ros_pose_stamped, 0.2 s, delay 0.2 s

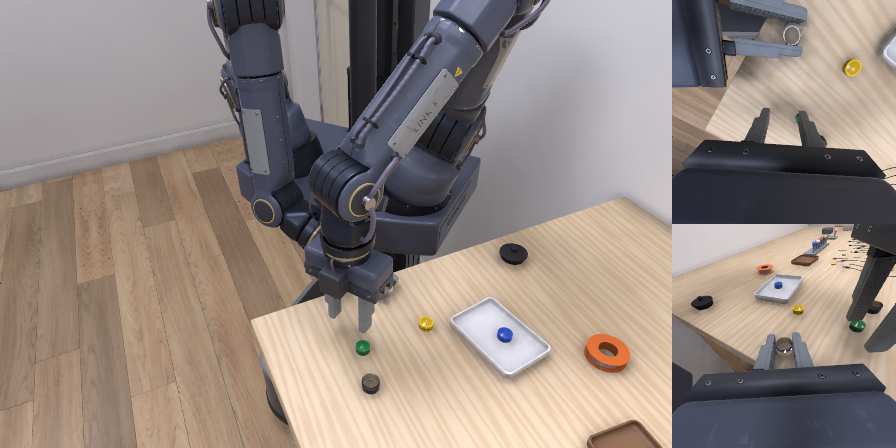R 314 212 15, 8 92 -38, 100 -8 0, 23. L 414 204 38, 0 0 -100, 9 100 0, 41. Camera 862 458 603, -68 -41 -61, -49 87 -4
right_pose: {position: {x: 0.3143, y: 0.2123, z: 0.0155}, orientation: {x: -0.611, y: -0.562, z: -0.411, w: 0.377}}
right_gripper: {position: 0.0233}
left_pose: {position: {x: 0.4144, y: 0.2039, z: 0.0384}, orientation: {x: -0.043, y: -0.999, z: 0.001, w: 0.000}}
left_gripper: {position: 0.0405}

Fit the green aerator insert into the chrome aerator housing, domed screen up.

right_pose: {position: {x: 0.3142, y: 0.2124, z: 0.0149}, orientation: {x: -0.612, y: -0.562, z: -0.411, w: 0.377}}
right_gripper: {position: 0.0174}
left_pose: {position: {x: 0.4344, y: 0.2343, z: 0.0265}, orientation: {x: -0.042, y: -0.999, z: 0.001, w: 0.000}}
